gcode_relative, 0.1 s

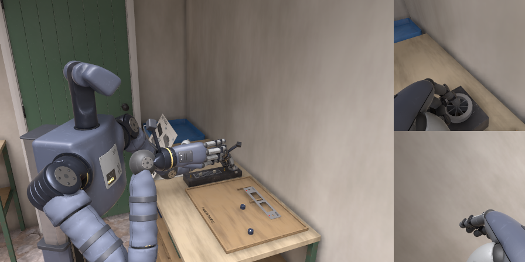R 430 13 509, 21 97 -13, 97 -19 11, 96, tips 15 -12 123, 21 106 124, 4 106 125, -13 107 122, -28 104 102. L 498 733 62, 45 17 -88, 31 -95 -3, 46, tips 15 -5 124, 16 -89 125, 6 -43 74, -10 -40 66, -22 -39 60. Base. Camera 555 -852 871, -16 92 -35, 98 17 0

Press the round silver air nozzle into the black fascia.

T2 G91 G1 X0.1 Y-0.2 Z9.9 A0.0 B0.0 C0.0 S45.5
